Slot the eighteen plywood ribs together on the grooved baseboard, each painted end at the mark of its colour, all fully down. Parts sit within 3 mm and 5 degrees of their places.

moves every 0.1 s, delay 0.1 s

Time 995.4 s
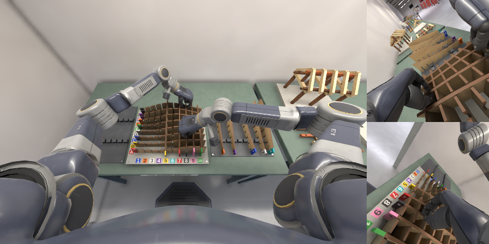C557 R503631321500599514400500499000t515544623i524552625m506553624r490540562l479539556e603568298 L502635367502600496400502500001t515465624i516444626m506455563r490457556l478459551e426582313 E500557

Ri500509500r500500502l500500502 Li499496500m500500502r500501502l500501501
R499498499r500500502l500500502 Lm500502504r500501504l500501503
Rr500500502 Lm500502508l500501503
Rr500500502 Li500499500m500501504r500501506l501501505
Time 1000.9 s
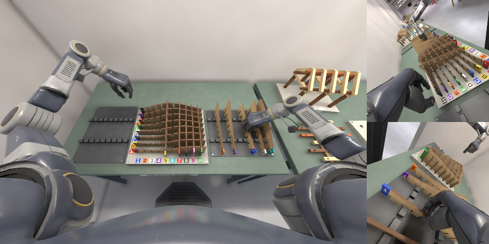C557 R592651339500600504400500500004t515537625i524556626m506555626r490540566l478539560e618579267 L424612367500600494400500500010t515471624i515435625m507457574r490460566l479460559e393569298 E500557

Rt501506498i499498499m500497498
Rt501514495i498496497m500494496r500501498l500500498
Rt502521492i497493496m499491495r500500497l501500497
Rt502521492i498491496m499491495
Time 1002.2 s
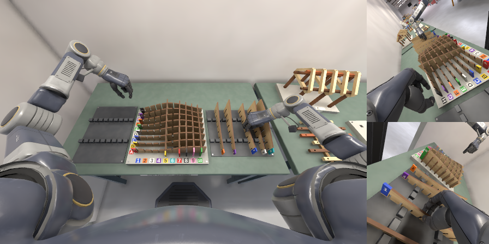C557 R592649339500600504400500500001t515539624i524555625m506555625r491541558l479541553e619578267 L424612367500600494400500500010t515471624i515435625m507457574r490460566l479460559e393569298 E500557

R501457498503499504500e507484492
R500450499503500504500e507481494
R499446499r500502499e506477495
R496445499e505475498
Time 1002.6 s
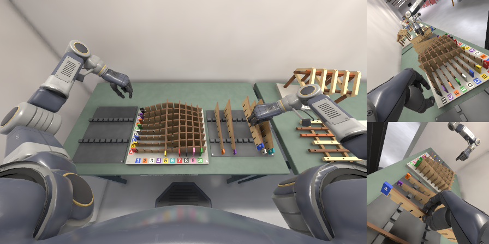C557 R592631339496600508400496500001t515539624i524555625m506555625r490542556l478542551e622570263 L424612367500600494400500500010t515471624i515435625m507457574r490460566l479460559e393569298 E500557

R490449499e503478502
R472466498e501486503
R455483497e499494507
R446494497e498498510
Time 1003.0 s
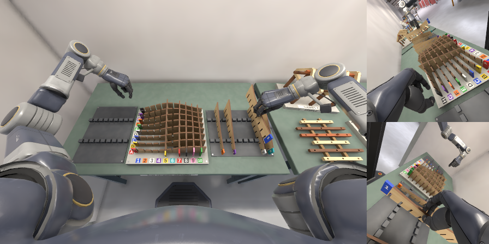C557 R586611339496600508400496500001t516539624i524555625m506555625r490543556l478542551e624562263 L424612367500600494400500500010t515471624i515435625m507457574r490460566l479460559e393570298 E500557

R445498498e497499513
R445499497e495499518
R445499497e494500520
R445500497e492499524
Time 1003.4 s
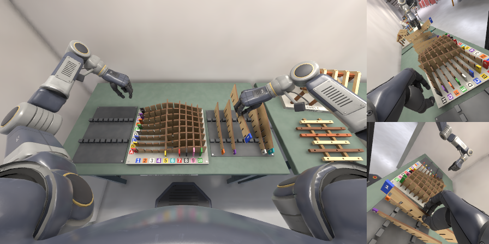C557 R563610338496600508400496500001t516539624i524555625m506555625r490543556l478542551e623560268 L424612367500600494400500500010t515471624i515435625m507457574r490460566l479460559e393569298 E500557

R445500497e490497527
R445499497e488496529
R445499497e484495533
R445499497e481493535
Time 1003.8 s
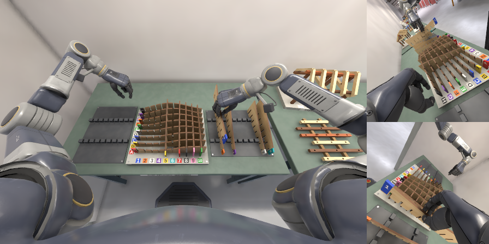C557 R536610337496600508400496500001t516539624i524555625m506555625r490543556l478542551e616558283 L424613367500600494400500500010t515471624i515435625m507457574r490460566l479460559e393570298 E500557

R445499497e477495536
R445499497e474493536
R445499497e469492536 Le503501502
R446499497e465493535
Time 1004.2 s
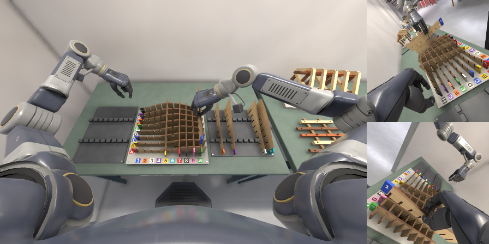C557 R511609336496600508400496500001t516539624i524555625m506555625r490543556l478542551e605554299 L424612367499600494400499500010t515471624i515435625m507457574r490460566l479460559e393569298 E500557

R446499497501500501500e462494533
R446500497e457493531
R446499497e455494528
R446499497e454495524
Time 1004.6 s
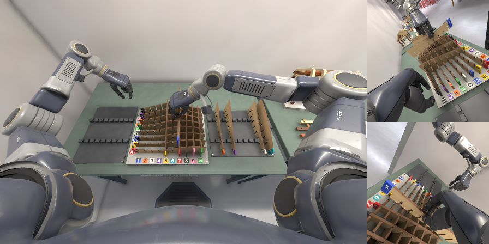C557 R490610336496600508400496500001t516539624i524555625m506555625r490543556l478542551e592551310 L424613367500600494400500500010t515471624i515435625m507457574r490460566l479460559e393570298 E500557

R446499497e451497521 Le500496501
R446499497e449498517
R446499497e449500513
R447500496e448503509
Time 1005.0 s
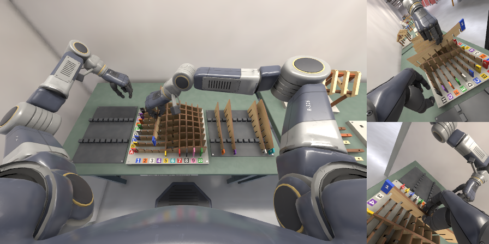C557 R466610335496600508400496500001t516539624i524555625m506555625r490543556l478542551e570549319 L425612366500600494400500500010t515471624i515435625m507457574r490460566l479460559e393569297 E500557

R449502497e448504505
R457514497e455512502
R468526498e466518499
R484531498e481520498
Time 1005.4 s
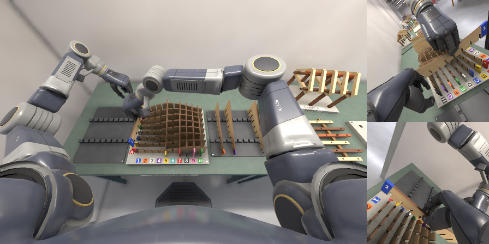C557 R444613334496600508400496500001t516539624i524555625m506555625r490543556l478542551e549552322 L425613367500600494400500500010t515471624i515435625m507457574r490460566l479460559e393569298 E500557

R497527499e492517499 Le502502502
R502515500
hold
hold
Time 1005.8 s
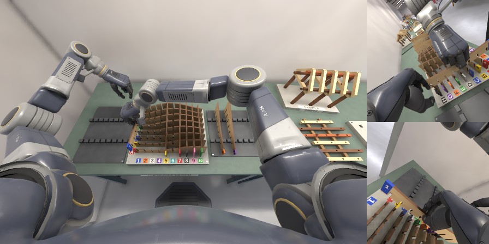C557 R439624334495600508400495500001t516539624i524555625m506555625r490543556l478542551e543557321 L425613366500600494400500500010t515471624i515435625m507457574r490460566l479460559e393570298 E500557

hold
hold
hold
hold
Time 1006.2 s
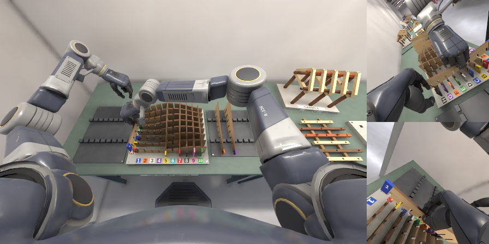C557 R439624334495600508400495500001t516539624i524555625m506555625r490543556l478542551e543557321 L425612367500600494400500500010t515471624i515435625m507457574r490460566l479460559e393569298 E500557

R503499499
hold
hold
hold
R502503499502499500500t501519492 L511501498
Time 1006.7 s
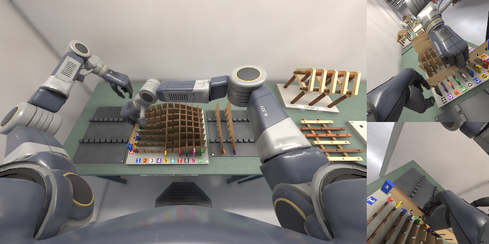C557 R440624334495600508400495500001t516539624i524555625m506555625r490543556l478542551e544557321 L425612367500600494400500500010t515471624i515435625m507457574r490460566l479460559e393569298 E500557

R503506499504499500500 L522503498
R504507499504499500500 L532504498
R503506500504499500500 L536505498501500500500i500501500
L527510498t501495499i501505499m500500499r500500499
